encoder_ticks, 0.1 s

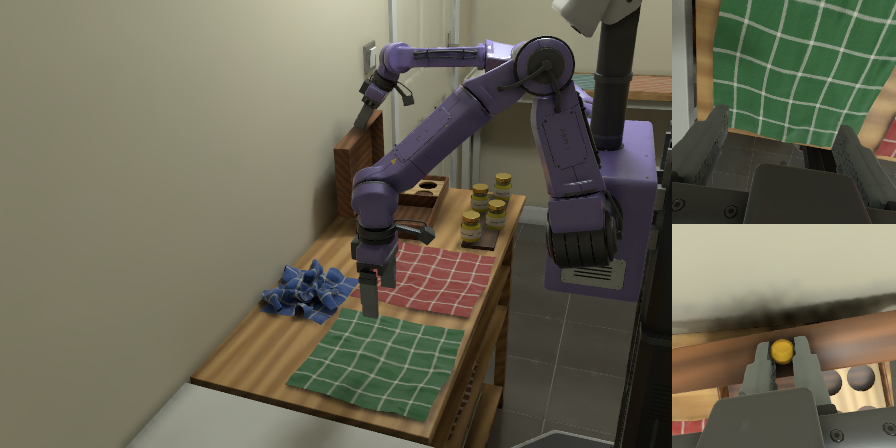R joints 130 46 50 70 -49 -72 33, 687 -375 1068, 51 3 -86, 6 -100 0, 20. L joints 167 -13 -19 123 37 -59 -14, 407 319 973, 0 0 -100, 0 -100 0, 94. Torso joints 687. Base. Camera 63 1287 1642, 36 -82 -45, -93 -37 -7
3524,2571,2617,2841,1492,1230,2420,20,3947,1904,1834,3444,2466,1376,1889,94,687,0,0,2048

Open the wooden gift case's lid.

3509,2558,2622,2814,1505,1225,2408,13,3949,1904,1834,3446,2465,1377,1888,94,687,0,0,2048
